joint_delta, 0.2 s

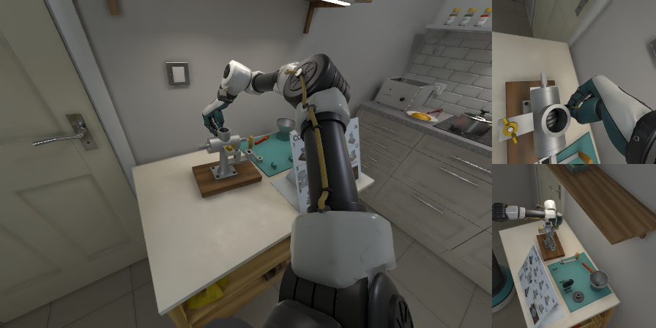R joints -37 130 55 -13 56 117, 556 -508 209, -14 -12 -98, 89 41 -18, 3, tips 14 38 124, 20 52 124, 4 60 125, -12 55 122, -27 55 109. Torso joints 260. Base. Head -52 34. Camera 100 -75 549, 45 -65 -62, -78 -62 8

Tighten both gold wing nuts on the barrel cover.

R519500525450457611497t504521492i500496499m500494498r500496499l500500500 B500500500
